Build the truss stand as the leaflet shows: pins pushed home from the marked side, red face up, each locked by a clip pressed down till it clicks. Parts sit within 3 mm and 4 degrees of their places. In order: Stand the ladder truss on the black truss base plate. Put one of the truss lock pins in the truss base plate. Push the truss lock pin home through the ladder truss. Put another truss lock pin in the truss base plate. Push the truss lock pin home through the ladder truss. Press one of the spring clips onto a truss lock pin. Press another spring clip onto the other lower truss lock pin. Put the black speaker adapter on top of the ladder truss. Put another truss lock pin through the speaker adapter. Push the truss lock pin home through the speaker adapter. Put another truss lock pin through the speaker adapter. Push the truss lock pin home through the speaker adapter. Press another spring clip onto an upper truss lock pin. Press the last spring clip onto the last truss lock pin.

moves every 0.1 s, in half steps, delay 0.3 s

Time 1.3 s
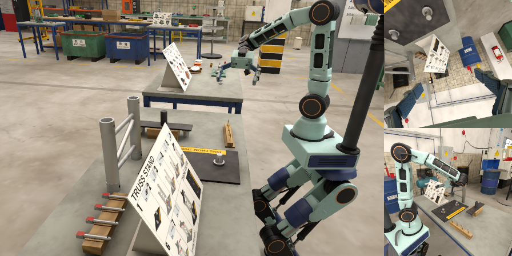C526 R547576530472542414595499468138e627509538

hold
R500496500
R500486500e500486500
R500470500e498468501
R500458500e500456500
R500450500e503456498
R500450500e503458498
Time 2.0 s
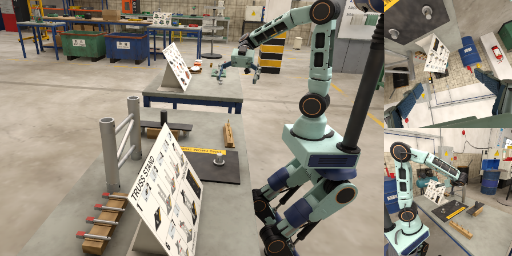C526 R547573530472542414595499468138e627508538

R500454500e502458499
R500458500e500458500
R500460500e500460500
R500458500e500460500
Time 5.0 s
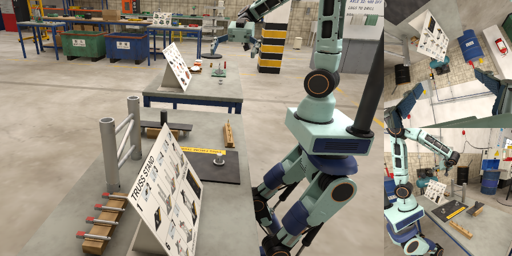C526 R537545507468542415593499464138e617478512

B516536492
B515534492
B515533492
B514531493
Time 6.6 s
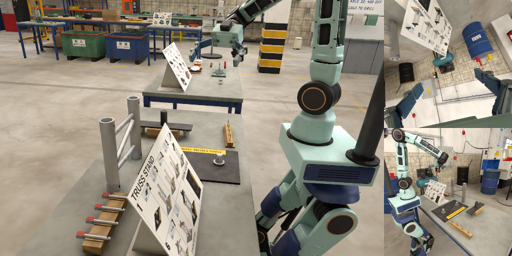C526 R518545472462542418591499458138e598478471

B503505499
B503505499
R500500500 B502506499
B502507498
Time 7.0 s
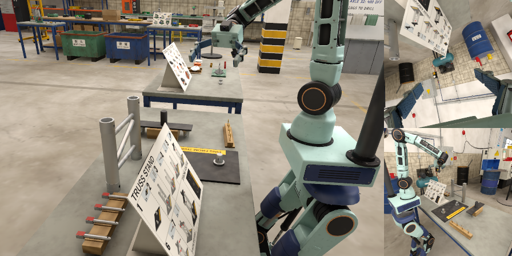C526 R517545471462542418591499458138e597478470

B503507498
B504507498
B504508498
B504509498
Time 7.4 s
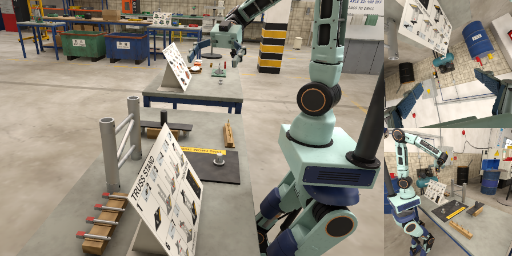C526 R516545469462542418591499458138e596478468

B504510498
B504509498
B504510498
B504510498
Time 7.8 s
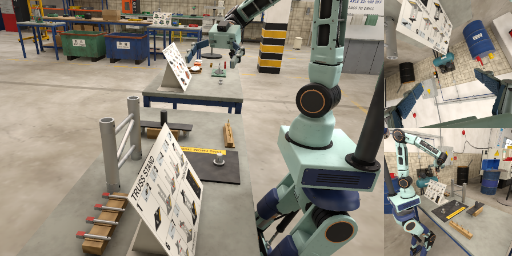C526 R515545466462542418590499457138e594478465

B505510498
B505510497
B504509497
B504509498
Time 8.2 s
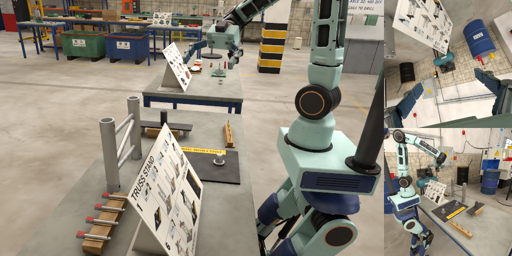C526 R513545462461542418590499456138e592478460

B504509498
B504510498
B504509498
B504509498
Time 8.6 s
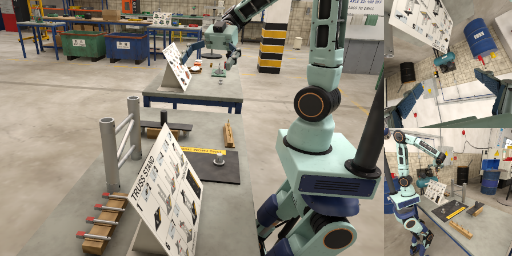C526 R511545459460542418590499456138e590478457

B504508498
B503507498
B503506499
B503506499
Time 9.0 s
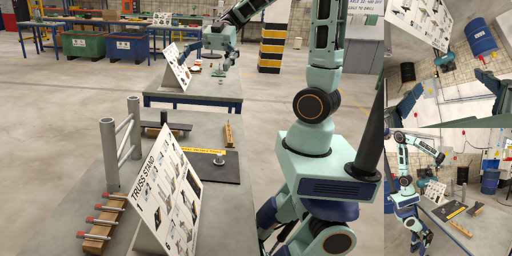C526 R508545456460542419589499455138e588478453

B502506499
B502505499
B502504499
hold
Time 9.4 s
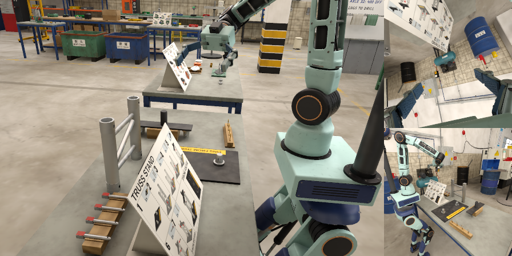C526 R507545453460542419589499455138e587478450

B501502499
hold
hold
hold
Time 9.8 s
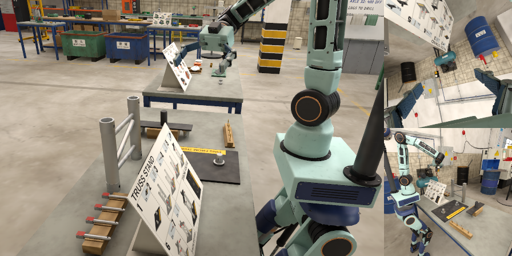C526 R506545452459542419589499455138e586478448

hold
hold
hold
hold
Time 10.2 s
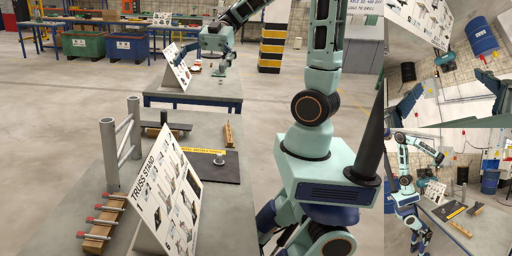C526 R506545452459542419589499455138e586478448

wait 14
R498506501502500499500
R498522504508500494500
R493548510518500484500
R487576520530500477500
R484596535542498473500
R479608551554498475500
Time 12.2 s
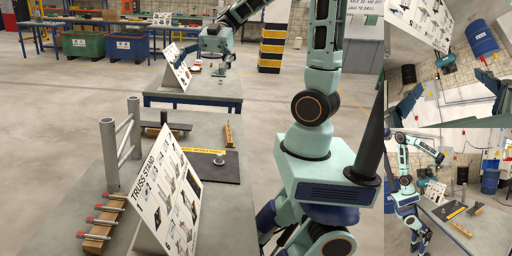C526 R506548452461547421589497454138e585478448

R467606570564500479500
R452594586572500486500
R433570593576496498500
R410544593574492509500
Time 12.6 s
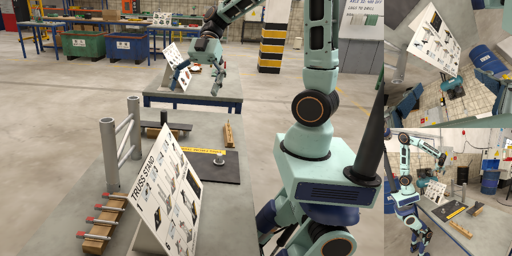C526 R501570461474577441589495454138e580478451

R392518579567490519500
R380496560560488527500
R382478536550486530500
R398470514539486528500
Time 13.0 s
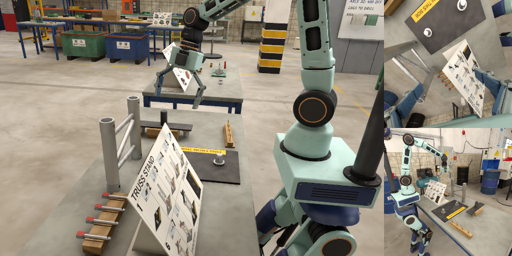C526 R485583481476596486590517461138e573480452

R421472502528488524500
R449480499515492516500
R477488500506496508500
hold
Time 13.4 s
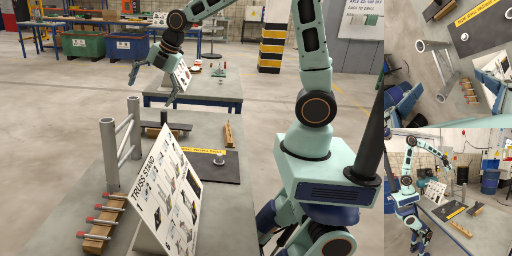C526 R462579487458590514587544480138e567481450

hold
R500500500
R500502500501502502460
R492516503501500502460e491504512
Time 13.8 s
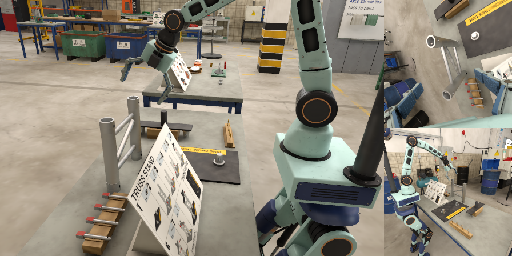C526 R457577487453587517586549485138e566481449

R480534507500500500460
R470552513498500501460
R464560509498500501460
R464562509501500502460
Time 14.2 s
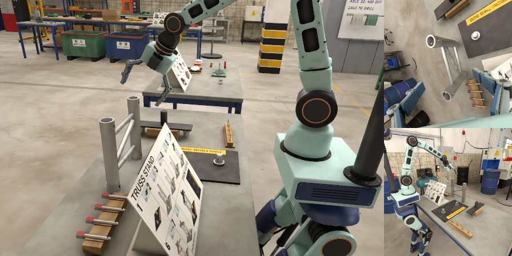C526 R456579488452586518585550485125e566482450

R464562512501500502460
R464562512500500503468
R465562514
R464562512
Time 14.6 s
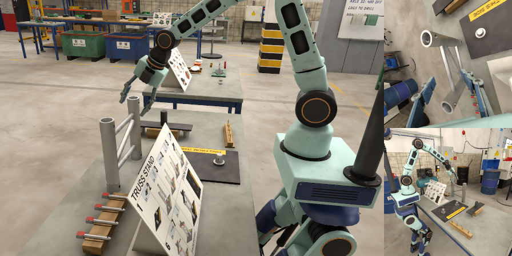C526 R449592490452586518585550485068e555486454

R464564509501498502500
R472552509
R480534507
R491516504
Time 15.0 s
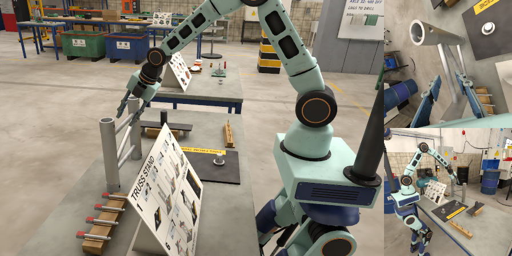C526 R441605493451586517585551485044e544493458

R497506502
R500500500
R500500500498500501460
R500500500498500501460
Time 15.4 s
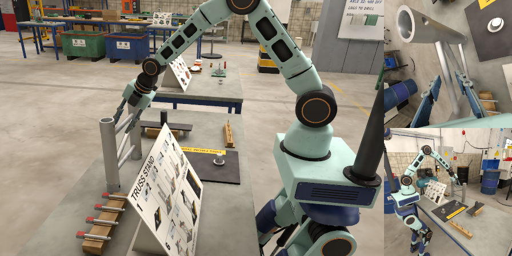C526 R437612495451585517584551485044e537499461

R500500500500500500460
R499500498500500500463
hold
hold
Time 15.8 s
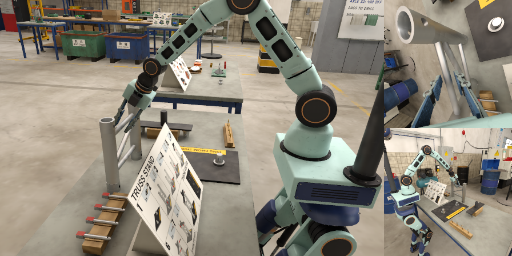C526 R437612495451585517584552485031e537499461

hold
hold
R500474500
R502450503
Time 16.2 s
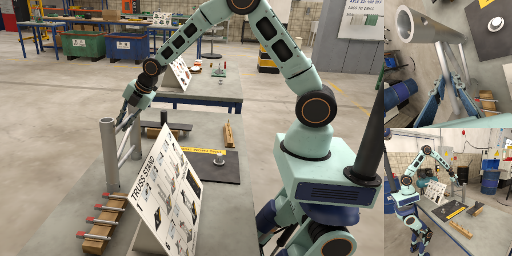C526 R437612494451585517584552485018e537499461

R503436518501490502500
R513442533502478503500
R523468550501470502500
R527484555500466503500
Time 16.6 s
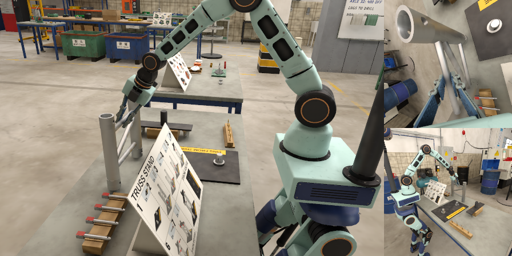C526 R437606495451586516585551485018e539497461

R531494552500466500500
R533492547501466502500
R539488541501464502500
R543486537501464502500e548520567
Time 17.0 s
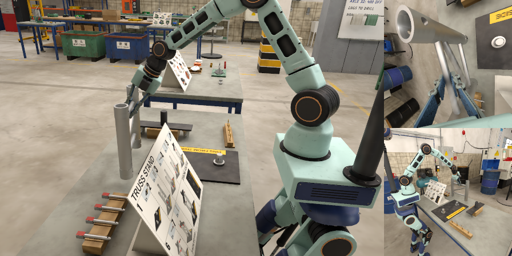C526 R442602505448586504586551506018e548497476

R548484531500466500500
R552482529498466501500
R555480523498464501500
R560478520501464502500
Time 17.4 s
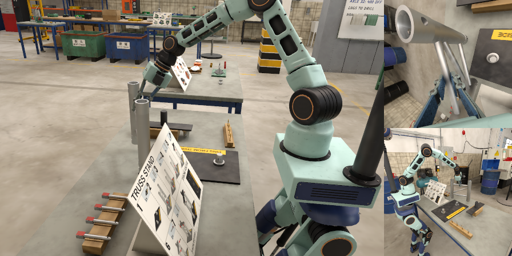C526 R451601514450586490581551530018e558501491

R565476513501466502500
R567472509500466500500
R572472506500466500500
R572470503500464500500
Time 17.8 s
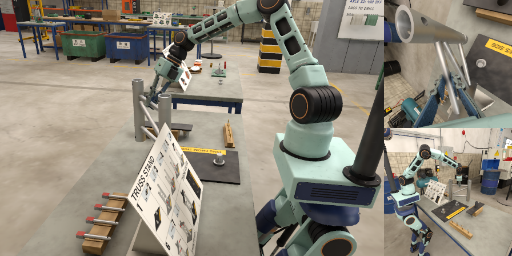C526 R463598518454586477569551552018e568504500

R576468501500464500500
R574470499500466500500
R574472499500466500500e536500508
R574470499499464498500e532504509
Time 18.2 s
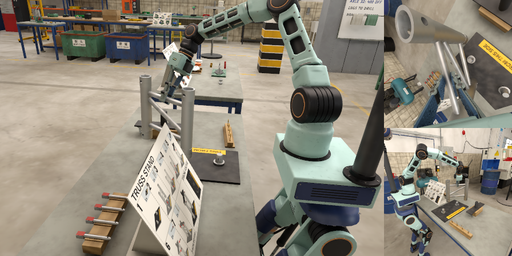C526 R478592520462586465552551569018e577504503

R570476500497464500500e525502506
R564486495498466501500e519500506
R556494491500468500500
R547500489499472498500
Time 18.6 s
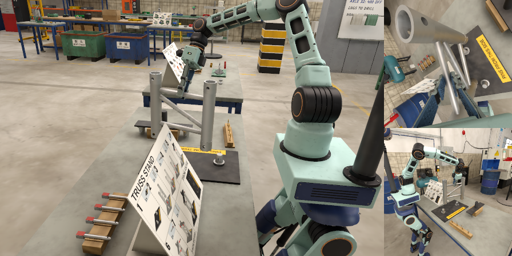C526 R494587520473586456531550580018e584504505

R528512491499480498500
R514522495500490500500
R505522496
R502516499
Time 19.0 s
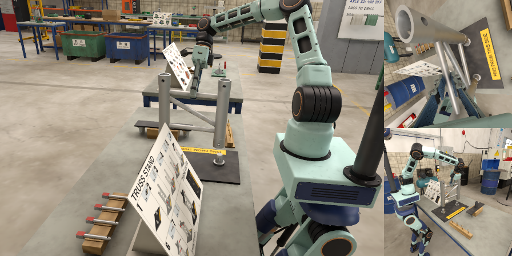C526 R505587518484586451512551585018e588505506

hold
R501500502
hold
hold
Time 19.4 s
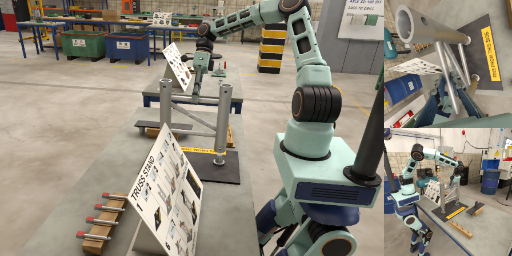C526 R506592517485586451509551586018e588506507

hold
R500508500499498498500
R500524503
R500538503
R501542502
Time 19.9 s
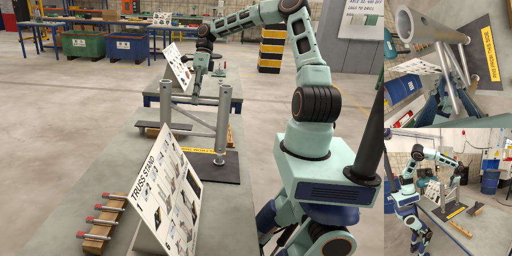C526 R506593517485586451510551586018e587506507

R502538499
R501530502
R503522500500498500500
R500514500
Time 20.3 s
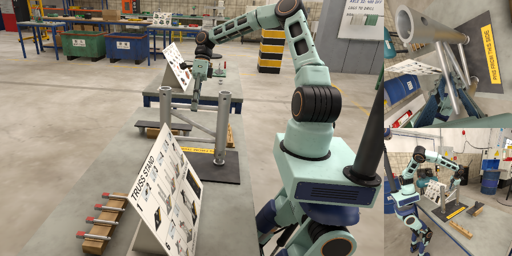C526 R506601518486586450509551586018e586510510

R500506500
hold
hold
R500498500
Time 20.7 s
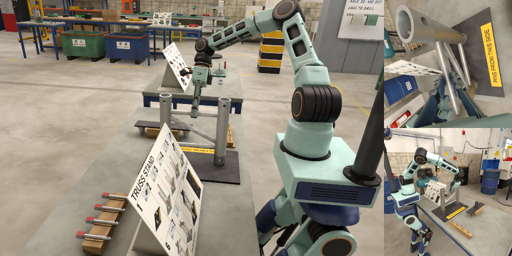C526 R506607518487586450508551586018e585512512

R500500500500500500519
R499498498e505506504
Re505506504
hold
hold
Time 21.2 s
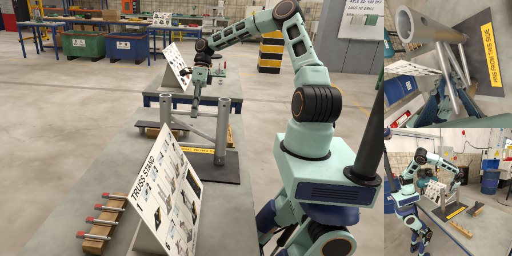C526 R506607518487586450508551586020e585512512

hold
R502498503
R505478514
R506456525500498500500
R508446527500490503500
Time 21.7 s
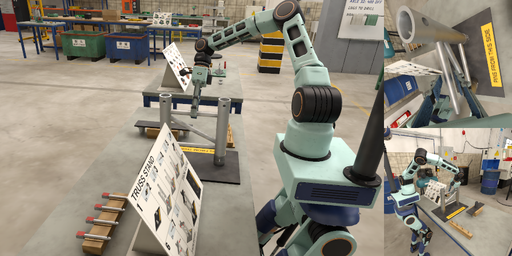C526 R506607517487586450508551586037e585513513

R507452522502482506500
R503470510504474509500
R502482499507466512500
R500492493507464512500
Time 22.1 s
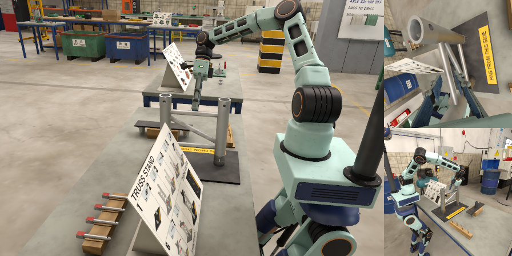C526 R507599522488586450505551586037e586512512

R500492493507464512500
R500492493506464511500
R498490494506464511500
R498492494507464512500
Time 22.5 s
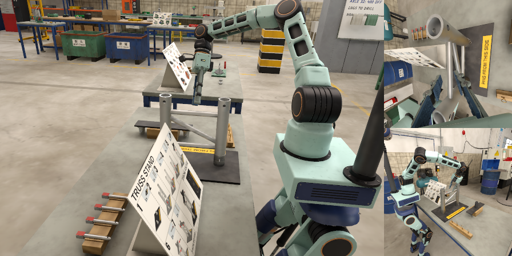C526 R508594522492587452481546587037e585512511

R500492493507464512500e504500502
R498490491507464512500e501502502
R494492489506466511500e497500500
R489492486506466511500e493500498
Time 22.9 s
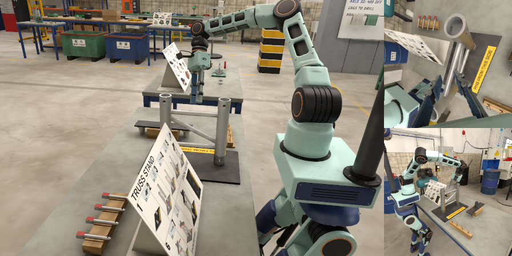C526 R507592521497589455455539580037e584512511

R484490482506464511500e490500497
R482490479506464511500
R478490477506464511500
R475492474506464511500
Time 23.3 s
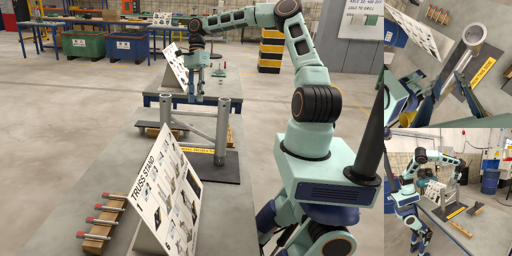C526 R506590519501591459432531566037e584512511

R472492469504462512500
R466490465503464510500
R462490463504464509500
R458492461504464509500
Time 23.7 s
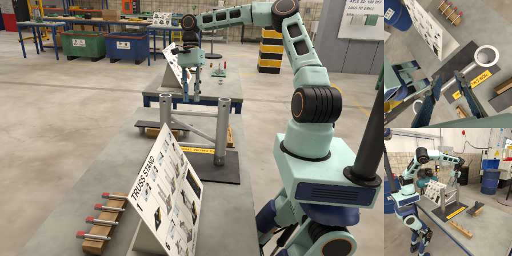C526 R501588514504593464414522546037e581511510

R455490457503464510500
R452494456504464509500
R455496457504466509500
R471498472502478506500
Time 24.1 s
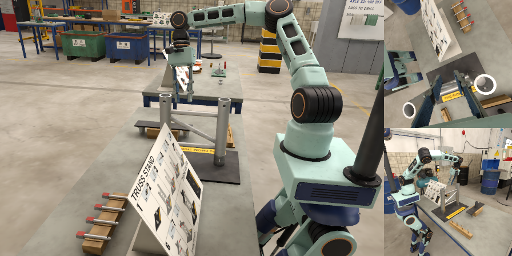C526 R493586506507595468403514521037e574512509

hold
hold
R500500500
hold
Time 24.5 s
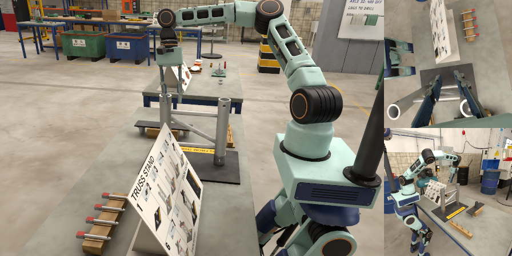C526 R484585497509596473400508498037e566513508

R489502488501492502500e490508503
R468506471502476506500
R453514458503466508500
R449520453505462506500
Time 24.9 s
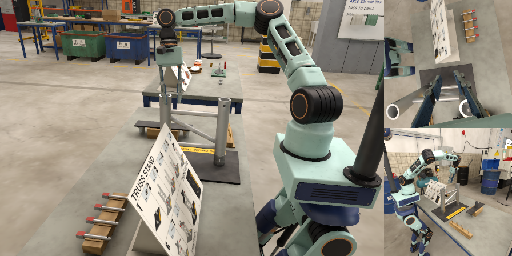C526 R484585497508596472400508498037e566513508

R451526452503462508500
R448530451503462508500
R448538451503462508500
R449544453503464508500
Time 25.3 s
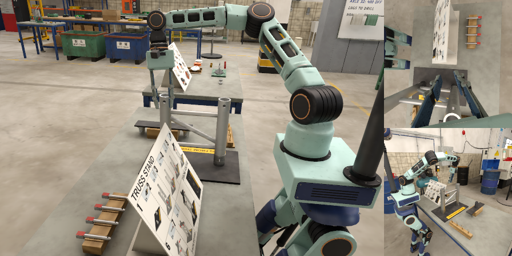C526 R476588490510597476403504476037e557517506

R451550452503464508500
R450556450504462505500
R448562451504462505500e440548473
R448568451503462508500e442550473
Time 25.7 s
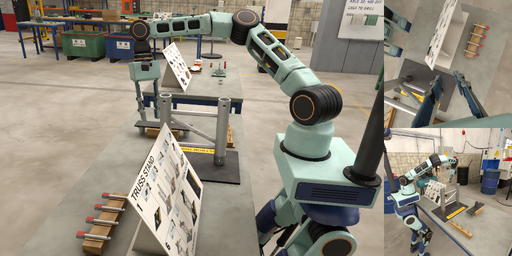C526 R465596479511598482414501450037e544523502

R449568453503462508500
R448568451503462508500
R448570451503464508500
R448572451503464508500
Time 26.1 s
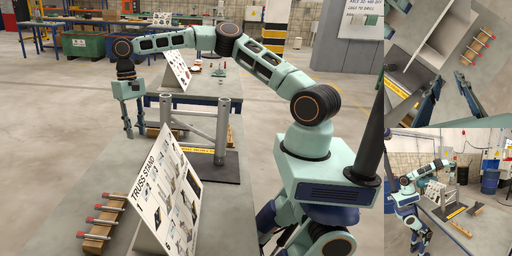C526 R454609469513598487432499427037e530533496

R448570451503462508500
R448570451503462508500
R451566455503464508500
R453564458503466508500
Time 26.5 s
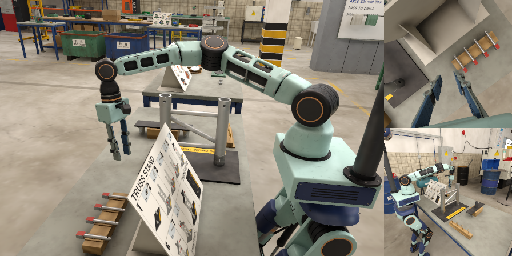C526 R442624458511599493455499411037e518543486

R465556467502474506500e477546457
R480546480501484504500e488536477
R491536492501494504500e494520492
R496526498e498514501
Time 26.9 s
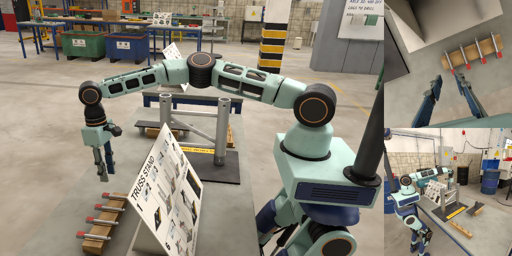C526 R431639448509600498481500402037e509555473

R500516500501500502500
R500508500
hold
R500500500
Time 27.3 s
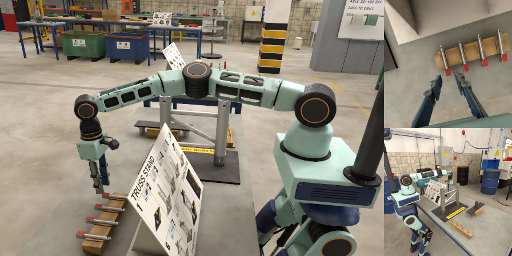C526 R429647446507600500488500401037e507561469

hold
hold
hold
R502522499500500500494
